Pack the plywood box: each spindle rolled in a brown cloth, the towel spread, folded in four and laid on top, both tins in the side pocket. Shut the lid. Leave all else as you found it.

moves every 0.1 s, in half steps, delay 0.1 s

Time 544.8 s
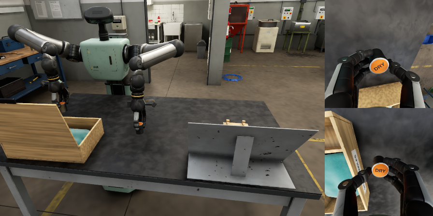C528 R344632522501600503513496599036t500476644i523519646m500529647r477518645e288539565 L461645477498596474490474404037t500525644i523478646m500471647r477481645e516562545

R477474472 L445490587501504501500
R476476468 L445492587e496484501
R477476467 L444490586500502500500e486468497
R476480465499500501500 L438492580501504499500e471466484
R474482467i500497498m500485496 L435496572e461472473
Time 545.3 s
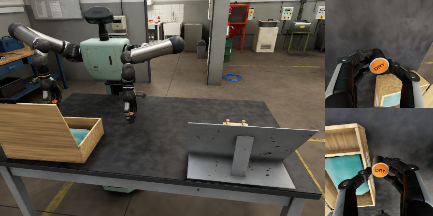C528 R338626514501600504513496599036t500476644i523519646m500529647r477518645e289537566 L447643498497596473488473404037t500525644i523478646m500471647r477481645e516558546

R473486465 L423500558503504500500e443474460
R473488462 L414502543
R473492462 L406504534500504500500
R473496462 L403506531
R474496464 L403506528500504500500e400480454
